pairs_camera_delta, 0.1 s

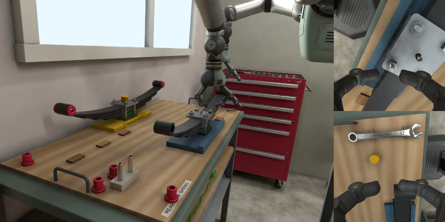R 273 -166 1265, -4 96 26, 91 14 -39, 23, tips 0 -21 128, 23 98 133, 0 20 131, -23 102 129. L 174 -14 944, 0 97 26, -100 0 0, 26, tips 0 23 129, 23 -102 129, 0 -21 131, -23 -102 129. Base. Camera 343, 5 -96 -26

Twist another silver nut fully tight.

R: position x=+0 y=+0 z=+0 thumb thumb_x=+0 thumb_y=-1 thumb_z=+0 index index_x=+0 index_y=+4 index_z=-4 middle middle_x=+0 middle_y=+0 middle_z=+0 ring ring_x=+0 ring_y=+0 ring_z=+0 | L: position x=+0 y=+4 z=+1 rotation rx=+0.2 ry=-1.8 rz=+0.0 thumb thumb_x=+0 thumb_y=+0 thumb_z=+0 index index_x=+0 index_y=+0 index_z=+0 middle middle_x=+0 middle_y=+0 middle_z=+0 ring ring_x=+0 ring_y=+0 ring_z=+0 | base forward=+0 left=+0 turn_left=+0.0
